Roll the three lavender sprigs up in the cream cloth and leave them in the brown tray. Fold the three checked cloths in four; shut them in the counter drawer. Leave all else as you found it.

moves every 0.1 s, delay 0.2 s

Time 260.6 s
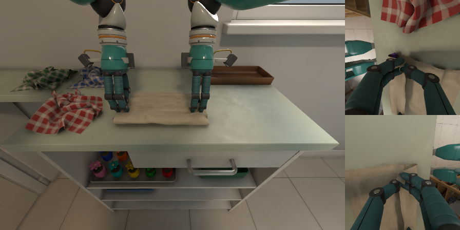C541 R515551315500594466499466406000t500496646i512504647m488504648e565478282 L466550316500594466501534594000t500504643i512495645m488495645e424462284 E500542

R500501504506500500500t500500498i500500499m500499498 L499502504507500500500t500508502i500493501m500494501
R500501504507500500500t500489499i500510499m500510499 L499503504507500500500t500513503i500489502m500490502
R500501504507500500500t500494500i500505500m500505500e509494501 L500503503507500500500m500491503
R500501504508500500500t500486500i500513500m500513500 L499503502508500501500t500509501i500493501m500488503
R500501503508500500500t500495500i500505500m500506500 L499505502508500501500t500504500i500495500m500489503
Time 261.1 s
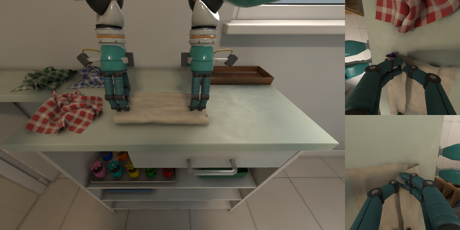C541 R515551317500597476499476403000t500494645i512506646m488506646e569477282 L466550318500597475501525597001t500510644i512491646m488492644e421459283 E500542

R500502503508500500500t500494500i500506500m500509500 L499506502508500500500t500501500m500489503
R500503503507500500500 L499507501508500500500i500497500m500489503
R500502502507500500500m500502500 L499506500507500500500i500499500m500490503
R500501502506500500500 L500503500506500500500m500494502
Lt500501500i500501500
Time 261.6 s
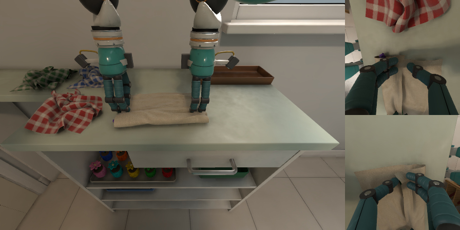C541 R515553319500599490499490401017t500483645i512516646m488517646e574475282 L466551320500599489501511599018t500518645i512483646m488482646e418456282 E500542

Lt500498499m500503499
Lt500494498i500504499m500507497
L500501500t500491497i500506498m500510497
Lt500501500i500500501m500502499
Lt500505502i500498501m500501501
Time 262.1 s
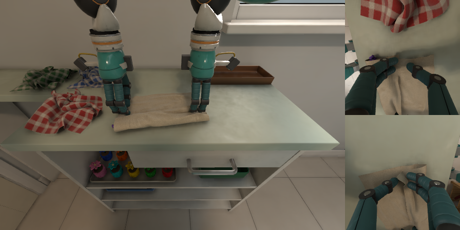C541 R515553319500600495499495400018t500482645i512517646m488518646e575475282 L466552320500600495501505600018t500516645i512483646m488479647e417455282 E500542

R500498500t500498500i500502500m500501500 L500498500t500508502i500495501m500498501e502495500
R500494501 L500494501501500500500i500497500
R500490503501500500500t500497500i500503500m500502500 L500490501t500503500i500497500m500499500
R500488503502500500500 L500488501501500500500m500499500
R500488505t500498500i500502500m500502500 L500488502501500500500t500502500i500498500m500498500
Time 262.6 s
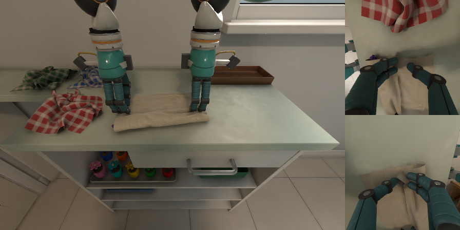C541 R515552320500600495499495400020t500481645i512518646m488518646e575474282 L466551320500600495501505600019t500519645i512483646m488482646e417453282 E500542

R500490507501500500500 L500489505501500500500
R500491510501499500500t500498500i500502500m500502500 L501491507501499500500t500502500i500498500m500498500
R500491513501498500500 L501492509502497500500
R501492515501497500500i500502500m500502500 L501492510502497500500t500502500i500498500m500498500
R501493514501497500500t500499500 L501493511501497500500
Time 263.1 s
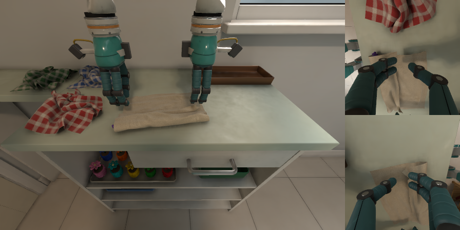C541 R515546323500600497500497400025t500478645i512520646m488520646e575471282 L466545322500600497500503600024t500521645i512480646m488480646e416450281 E500542

R500494513502497500500t500499500i500502500m500502500 L502494510501497500500t500502500i500498500m500498500
R500496512501497500500t500499500 L502496509m500498500
R500498508i500501500 L502498506501499500500
R500499503 L501499503
R500499501501500500500
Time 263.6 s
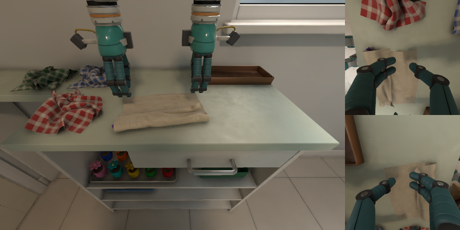C541 R515542331500600499505499400029t500477645i512523646m488523646e572469283 L467541327500600500495500600029t500523645i512478646m488478647e418449282 E500542

hold
hold
R500501499 L499501499
R500501497 L499501498 B502500500
R500500496 L500500496 B504500500
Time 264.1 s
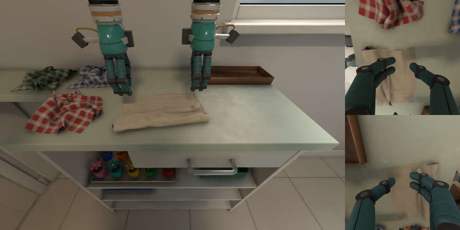C541 R515542332500600500506500400030t500476645i512523646m488523646e571469283 L467541328500600500495500600030t500524645i512477647m488477647e418449282 E500542

R500500495 L500500495 B506500500
R500501493 L500500493 B508500500
R500501491 L500500490 B510500500
R500500489 L500500489 B511500500
R500500488e507496499 L500501488 B512500500
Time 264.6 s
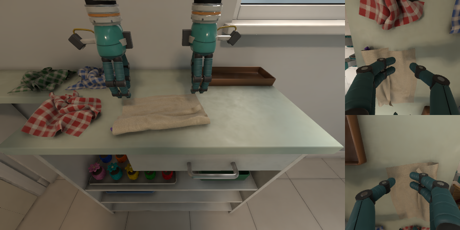C542 R514549333500600500506500400030t500476645i512523646m488523646e573476288 L466548330500600500494500600030t500524645i512477647m488477647e416455285 E500542

R500500487 L500501486 B513500500
R500500486 L500500485 B515500500
R500501485 L500500485 B516500500
R500501485 L500500485 B516500500
R500500484 L500500484 B515500500
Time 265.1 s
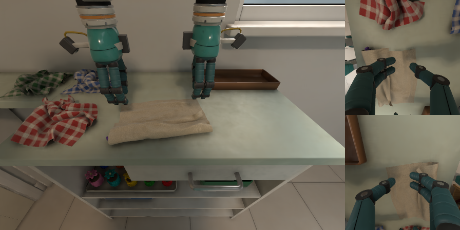C543 R516548328500600500506500400030t500476645i512523646m488523646e579474289 L468547325500600501494499600030t500524645i512477647m488477647e415451286 E500542

R500499484 L500500484 B515500500
R500500484 L500500484499499500500 B516500500
R500501485 L500500485 B515500500
R500501487 L500500487 B514500500
R500500487 L500500487 B513500500
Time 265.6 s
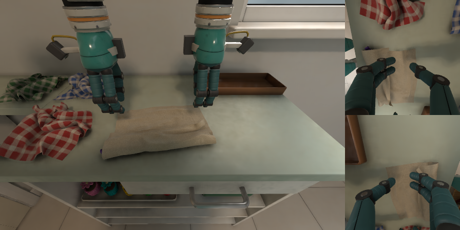C541 R516550315500600500507500400030t500476645i512523646m488523646e583476284 L467549311500600500493500600030t500524645i512477647m488477647e413451279 E500542

R500499487 L500499487 B512500500
R500500489 L500500489 B511500500
R500500491 L500500491 B509500500
R500500493 L500500493 B507500500
R500500495 L500500494 B505500500
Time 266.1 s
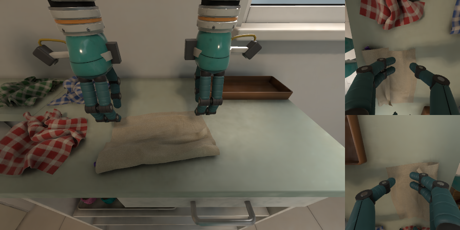C542 R515546309500600500506500400030t500476645i512523646m488523646e584472283 L467545306500600500494500600030t500524645i512477647m488477647e410446280 E500542

R500500497 Le502496500 B504500500
R500500498 L499500498
hold
hold
hold
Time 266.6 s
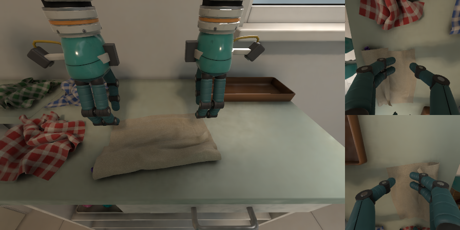C541 R512545309500600500505500400030t500476645i512523646m488523646e582471284 L463544306500600500495500600030t500524645i512477647m488477647e406443283 E500542

hold
hold
R499505503 L500505502500498500500
R497511506499499500500t500501500 L500511504499497500500i500501500m500501500
R496516508499498500500i500499500m500499500 L500516505499496500500
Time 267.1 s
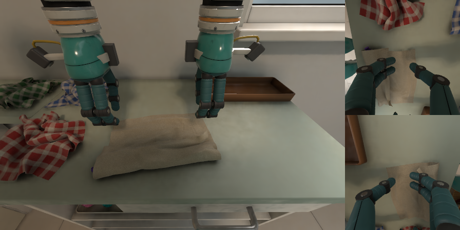C541 R512545309500600500505500400030t500476645i512523646m488523646e582471284 L463544306500600500494500600030t500524645i512477647m488477647e406443283 E500542

R496518509499498500500i500499500m500500501 L500518506499496500500
R496517507499498500500m500499500 L500517505500496500500t500499500
R497515505 L501515503500497500500
R499512503 L500512502
R500510501 L500509500
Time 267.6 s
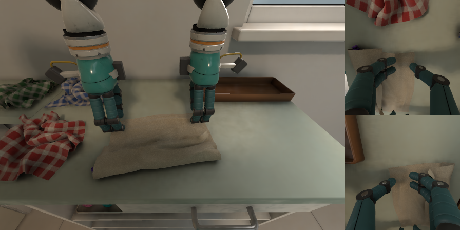C541 R510554313500600498508498400028t500477645i512522646m488523647e577476285 L463553308500600499487502599028t500524645i512478646m488478647e408449285 E500542

R499507500 L500507500
R500505500 L500505500
hold
Lt500501501
Rt500499500
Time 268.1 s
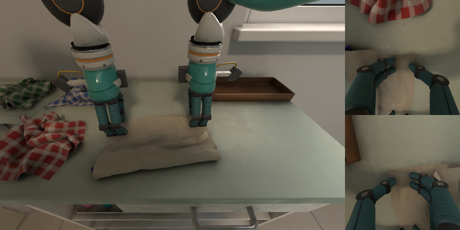C541 R510558313500600498508498400027t500478645i512522646m488522646e576479284 L463556309500600499487501599027t500522645i512478646m488478647e409452286 E500542

hold
L500503500499500500500t500502501
R500502500498500499500t500499501 L500503500497500500500
R500503500497500499500 L500503499496500499500t500501501
Rt500506499i500495499m500495499 L500503499496500499500t500496499i500503499m500504499
R500503500498500500500t500513496i500489497m500489497 L499503500t500490497i500508498m500508498
Rt500522491i500482494m500482494 L499504500498500500500t500483494i500513496m500513496
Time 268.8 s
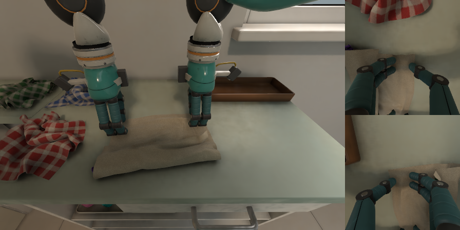C541 R510558314500600497508497400027t500478645i512522646m488522646e575479285 L463556309501600496486504599027t500522645i512478646m488478647e409453286 E500542

R501502501t500498502i500501501m500501501 Lt500479491i500518494m500517494
R500500502499499500500t500502500i500497500m500497500 L500501501499500500500t500483493i500515495m500515495
Rt500506499i500494499m500494499 L500499502499500500500t500491497i500510497m500510497
R500501501498500500500 L500499502t500499501i500503500m500504500
R500501502t500510496i500491497m500491497 L500500502498500500500t500502503i500501501m500501501
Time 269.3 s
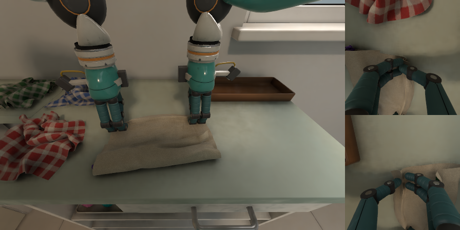C541 R510558314500600495509495401006t500489642i512513645m488513645e575479285 L463557309501600494486506599000t500501637i512494642m488494642e409454286 E500542

R500500502498500500500t500504499i500495499m500495499 Lt500504503i500499502m500499502
R500500501t500502500i500497500m500497500 L500501501498500499500t500504503m500498502
R500500502499500500500t500501500i500498500m500498500 L500501502t500503503i500499502
R500500502499500499500t500503499i500496499m500497499 L499501502499500500500i500500501m500500501
R500501502498500499500t500504499m500496499 L499501502499500500500t500501501
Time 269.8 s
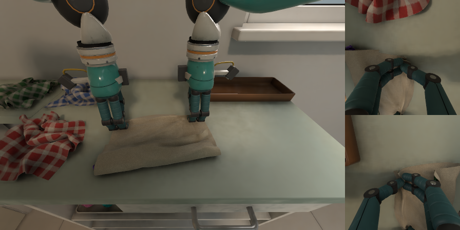C541 R510558314500600492508492401000t500495641i512507644m488507644e573480285 L463557310502600491486510599000t500505641i512493644m488493644e410455286 E500542

Rt500506498i500494498m500495498 L500501502498500500500t500499500i500502499m500502499
R500501502t500511495i500490496m500491496 Lt500498500i500503499m500504499
R500501502499500500500t500513493i500488495m500488495 L500501501t500495498i500505498m500505498
Rt500516491i500485493m500486493 L500501502t500489494i500511495m500511495
R500501501m500485493 L500501501499500500500t500483490i500515493m500515493
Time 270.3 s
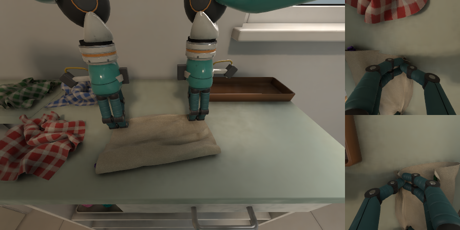C541 R510558316501599490508490401000t500496642i512507644m488507644e572480285 L463557311502599489486512598000t500503642i512494644m488494645e410456286 E500542

Ri500485493
Rt500516490
Li500513493m500513493
Lt500485491
hold
Li500514493
R500500500 L500500501
R500498500501501500500 L500498502501501500500
R500496501502501500500i500485493 L500495502503502500500m500514493
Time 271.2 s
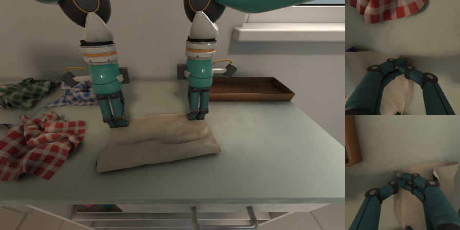C541 R510558316501599489508489401000t500496641i512506644m488506644e571480285 L463557311502599488486512598000t500500641i512497644m488497644e410456286 E500542

R500493502503501501500 L500493503504502500500
R499491501503502501500 L499492504503503500500
R500492501502502500500 L499493503503503501500
R500494501502501500500 L500494502503502501500
R500497500 L500497501
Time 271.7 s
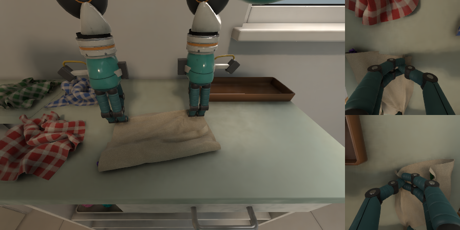C541 R510555316500600493506493400000t500496641i512506644m488506644e573478285 L463554313501600493491507599000t500500641i512497644m488497644e409454286 E500542

hold
R500500500 L500500500
Lt500490495i500510496m500510496
Lt500493496i500507497m500507497
Lt500498499i500503499m500503499
L501501499500499500500t500507502i500496501m500496501
L501501498500498500500t500515503i500488502m500488502
Lt500512503i500491502m500490502
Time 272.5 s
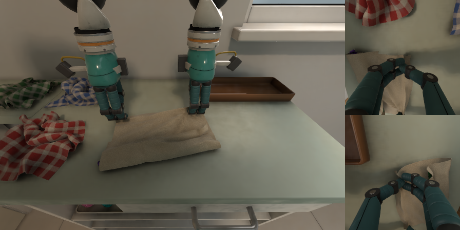C541 R510554317500600495505495400000t500496641i512506644m488506644e574477285 L463552314500600495492505600000t500501642i512497645m488497645e409452286 E500542

L501500498500498500500t500514503i500488502m500487502
L501500498501498500500t500506501i500494501m500494501
L501501498t500509500i500491500m500492500
L500501498500499500500t500504500i500496500m500496500
L500501498t500507500i500493500m500493500
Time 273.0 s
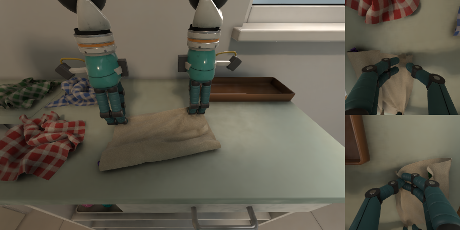C541 R510554317500600495505495400000t500496641i512506644m488506644e574477285 L463553312500600495488505599016t500517645i512484647m488484647e409452286 E500542

L500501499500499500500
L500503499
L500504499
L500506499
L500507500
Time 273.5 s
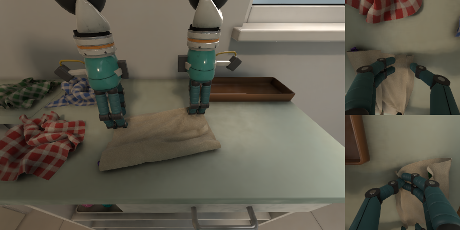C541 R510554317500600495505495400000t500496641i512506644m488506644e574477285 L463553312501600496487504599031t500525645i512477647m488476647e409452286 E500542

L500507500
L500506500
hold
Lt500501501
hold
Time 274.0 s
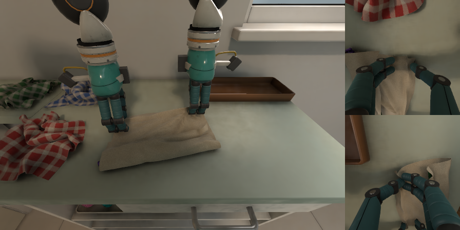C541 R510554317500600495505495400000t500496641i512506644m488506644e574477285 L464556312501600496487504599031t500524645i512476647m488476647e410454286 E500542

hold
Li500501499m500502499
Lt500495499i500506498m500506498
L500503500t500487496i500513496m500513496
L500503501498500500500t500478491i500518494m500518494
Lt500478490i500518493m500518493
L500500502t500483493i500515495m500514495
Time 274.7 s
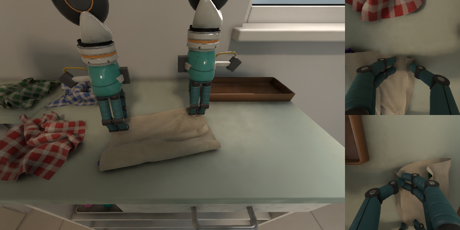C541 R510554317500600495505495400000t500496641i512506644m488506644e574477285 L464556312500600496487504599022t500520644i512481645m488481645e410454286 E500542

L500500501499500500500t500493498i500508498m500508498
L500500501t500496500i500506500m500506500
L500500501499500499500t500496500
L499501502498500499500
L499501502t500496500
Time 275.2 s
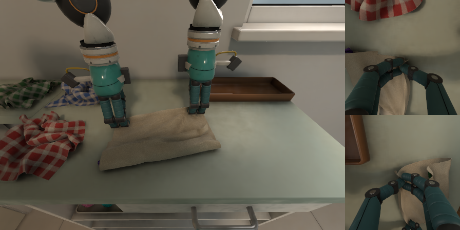C541 R510554317500600495505495400000t500496641i512506644m488506644e574477285 L464557312500600494486506599000t500504639i512493642m488493642e410455287 E500542

L500500501499500500500i500506498m500506498
L500501501t500496499
L500501502499500500500t500493497i500508497m500509497
R500500500 Lt500491496i500510496m500510496
L500501502t500488494i500513495m500513495
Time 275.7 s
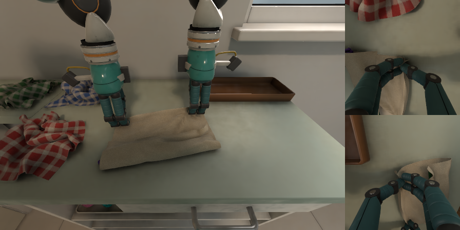C541 R510554317500600495505495400000t500496641i512506644m488506644e574477285 L463557313501600492486508599000t500504641i512493644m488493644e410456286 E500542

Lt500486492i500514493m500514493
L500502500499500500500t500485492i500515493m500515493
Lm500515493
hold
Li500515493
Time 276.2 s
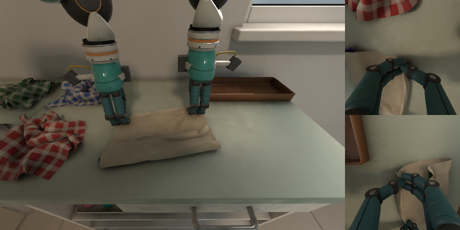C541 R510554317500600495505495400000t500496641i512506644m488506644e574477285 L463557314501600491486510599000t500504641i512495644m488494644e411456287 E500542

hold
Lt500484491
hold
L499501501
R500500501 L500498503501502500500
R500500503 L500495505503504500500m500516492
R501500504 L501492507503504500500e503490500
R501501505 L501491509503504501500e504491501
R501501507500501500500 L502494511503505501500i500515492e504497501
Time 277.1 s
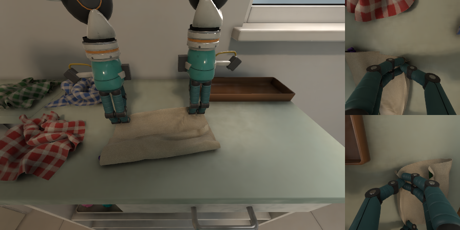C541 R510554317500600495505495400000t500496641i512506644m488506644e574477285 L463556315501600492489508599000t500504641i512495645m488495645e410456287 E500542

R501500508500502500500 L501498514502504500500e504502501
R501498510501502500500 L501499517502504500500
R501500510502503500500 L501500518501504500500
R501500511502503500500 L501500518501503500500
R501499511502503500500 L500499517502503500500
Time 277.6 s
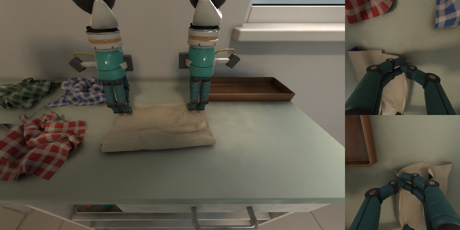C541 R510554321500600495503495400000t500496641i512506644m488506644e572477286 L464553322500600497497503600000t500504641i512495645m488495645e413454287 E500542

R501499508503503500500 L500499513502502500500
R501499504503502500500 L501498508503501500500
R500496500503501500500 L501495502503501500500
R500492498503500500500 L500491497503500500500
R500487495504500500500 L499487493503500500500
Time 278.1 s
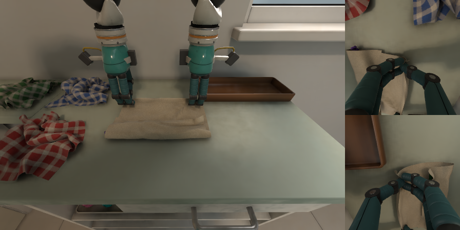C541 R511553326500600500498500400000t500496641i512506644m488506644e572477286 L465553330500600500502500600000t500504641i512495645m488495645e416456288 E500542

R500483492504500500500e509486500 L499483492504500500500
R500482491504500500500 L500482490504500500500
R500484490504500500500 L500483489504500500500
R500486488504500500500 L500486487504500500500
R499487487503500500500 L500487486504500500500
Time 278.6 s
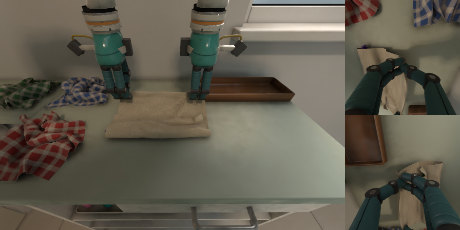C541 R511546323500600507498507400000t500496641i512506644m488506644e576472285 L464545327500600507502493600000t500504641i512495645m488495645e412448286 E500542

R500488485504500500500 L500488484504500500500
R500489484504500500500 L500489483504500500500
R500491485503500500500 L499492485503500500500
R499494488502500500500t500516491 L499494488502500500500
R500497494501500500500 L500497493
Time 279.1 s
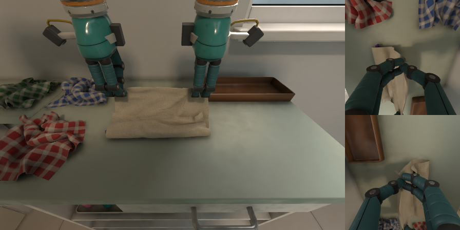C541 R511539316500599515498515401000t500496641i512506644m488506644e581467284 L464538319500599515502485599000t500504641i512495645m488495645e407440283 E500542

R500499499 Le501496499
Rm500485493 L500500500500500500500
hold
hold
Rt500517490i500484492
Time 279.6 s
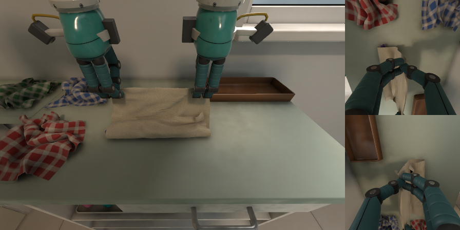C541 R511537313500599517498517401000t500497642i512506645m488506644e582466284 L464536315500599517502483598000t500504641i512495645m488495645e406437281 E500542

hold
R500498499501500500500 L500498499
R500496498 L500496498501500500500
R500494497501500500500 L500494497
R500493495501500500500 L500494496501500500500
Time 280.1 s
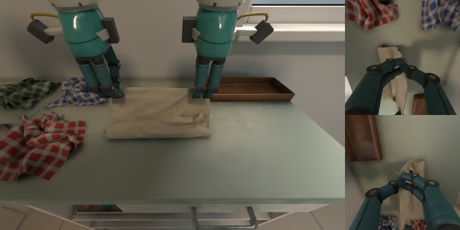C541 R511537312500598518498518402000t500497642i512506645m488506644e582466284 L464536315500598517502483598000t500504641i512495645m488495645e406437281 E500542

R500493495502500500500 L500493496502500500500
R500492496 L500492496
R500493496 L500493496501500500500
R500495497501500500500 L500495497
R500497498 L500497498
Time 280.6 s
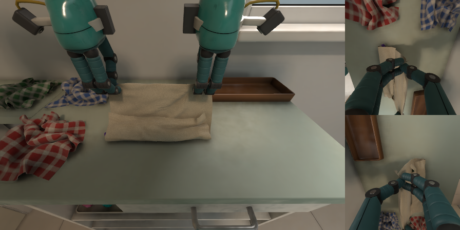C541 R511533310500598520498520402000t500497642i512506645m488506644e583464284 L464532313500598520502480598000t500504641i512495645m488495645e405435280 E500542

hold
hold
hold
hold
hold
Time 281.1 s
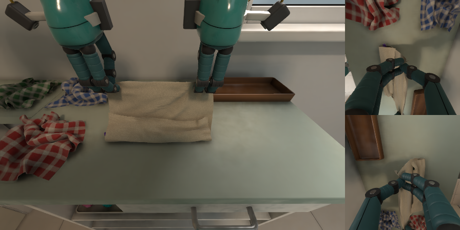C541 R511532309500598521498521402000t500497642i512506645m488506644e584463283 L464531312500598520502480598000t500504641i512495645m488495645e404434279 E500542

hold
R500498499 L500498499
R500496499 L500495498
R500495498 L500492498
R500495497 L500492497
R500494497 L500492498
R500495498 L500494499
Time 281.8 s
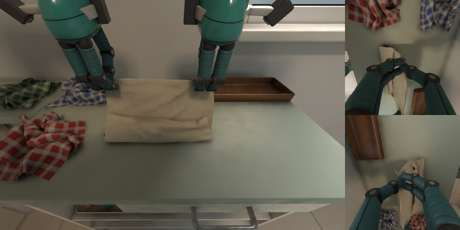C541 R511530309500598521498521402000t500497642i512506645m488506644e584462283 L464528311501598520502480598000t500504641i512495645m488495645e404433279 E500542

L500497499
hold
hold
hold
hold
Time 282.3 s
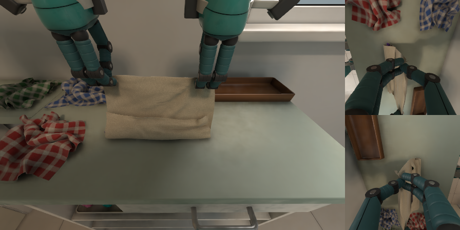C541 R511529308500598521498521402000t500497642i512506645m488506644e584462283 L464526311501598520502480598000t500504641i512495645m488495645e403431278 E500542

R499500497 L500500497501500500500
R499500494501500500500 L500500493
R500500491 L499501489502500500500
R500501488502500500500 L499501487
R500501487502500500500 L500501486502500500500e500495498
R500501487 L500502486e501495499
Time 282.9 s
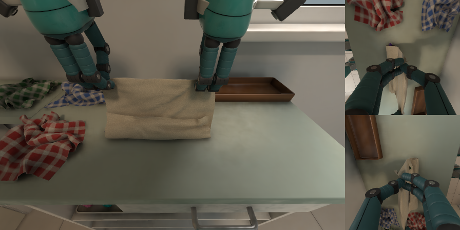C541 R510529305500598522498522402000t500497642i512506645m488506644e584461283 L464527307501597523502477597000t500504641i512495645m488495645e403431277 E500542

R500503486502500500500 L500503485501500500500
R500504485 L500504484502500500500
R499505483502500500500 L500504484
R499507482 L499507483501500500500
R500509483501500500500e496503501 L499509483501500500500
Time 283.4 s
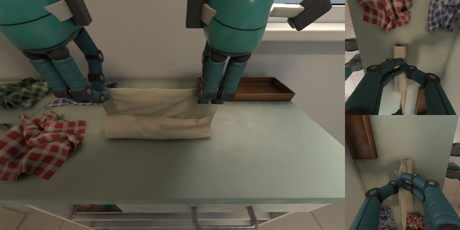C541 R510530297500597526498526403000t500497642i512506645m488506644e585462283 L464528299501597526502474597000t500504641i512495645m488495645e402429277 E500542

R500509484 L500509484501500500500
R500510485 L500510484
R500512485 L500511484
R500512486499500500500 L500513485499500500500e505508505
R500513486498500499500 L500514486498500500500
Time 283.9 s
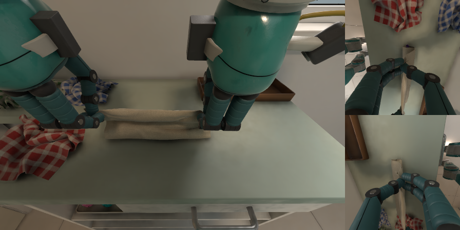C541 R510535288500596527498527404000t500497642i512506645m488506644e583465284 L463533290501596527502473596000t500504641i512495645m488495645e403432278 E500542

R500514488498500500500 L500515488498500500500
R500515490498500500500 L500516490498500500500
R500515492498500500500 L500516492497500500500
R499515494497500500500 L500515494497500500500
R500515495497500500500 L500515495498500500500e504511505
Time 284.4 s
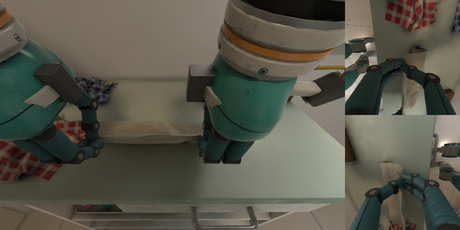C541 R510542282501597524498524403000t500497642i512506645m488506644e582471284 L464541284501597524502476597000t500504641i512495645m488495645e405439281 E500542

R500516496497500500500 L500515495498500500500e504510505
R500513497 L500513497498500500500
R500509498499500500500 L500510498498500500500
R500506498499500500500
hold
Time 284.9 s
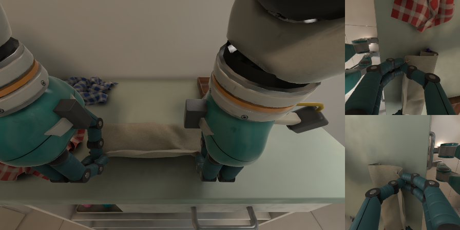C541 R510550279500598520498520402000t500497642i512506645m488506644e581476283 L463549281500598520502480598000t500504641i512495645m488495645e406444284 E500542

R500500500 L500500500
hold
hold
hold
hold
hold
